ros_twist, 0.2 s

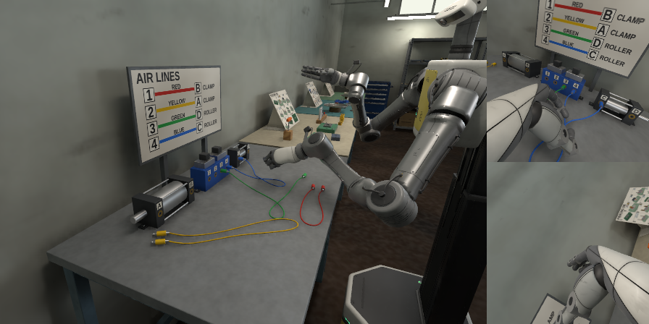R 590 -162 457, 74 65 17, 66 -75 3, 104, tips 9 -10 133, 25 112 135, 7 113 135, -11 113 131. L 644 178 87, 49 -58 -65, -77 -64 -1, 12, tips 16 -31 122, 18 -71 124, 7 -47 80, -11 -44 71. Base. Camera 308 1232 490, 39 -86 -35, -91 -42 1

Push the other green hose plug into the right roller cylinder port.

right_twist: {linear: {x: 0.000, y: 0.002, z: 0.000}, angular: {x: 0.00, y: 0.00, z: 0.00}}
right_gripper: {position: 0.104}
right_thumb: {thumb_x: 0.000, thumb_y: 0.000, thumb_z: 0.000}
right_index: {index_x: 0.000, index_y: 0.000, index_z: 0.000}
right_middle: {middle_x: 0.000, middle_y: 0.000, middle_z: 0.000}
right_ring: {ring_x: 0.000, ring_y: 0.000, ring_z: 0.000}
left_twist: {linear: {x: -0.114, y: -0.069, z: -0.039}, angular: {x: 0.08, y: 0.03, z: -0.69}}
left_gripper: {position: 0.012}
left_thumb: {thumb_x: 0.000, thumb_y: 0.000, thumb_z: 0.000}
left_index: {index_x: 0.000, index_y: 0.000, index_z: 0.000}
left_middle: {middle_x: 0.000, middle_y: 0.000, middle_z: 0.000}
left_ring: {ring_x: 0.000, ring_y: 0.000, ring_z: 0.000}
cmd_vel: {linear: {x: 0.000, y: 0.000}, angular: {z: 0.00}}
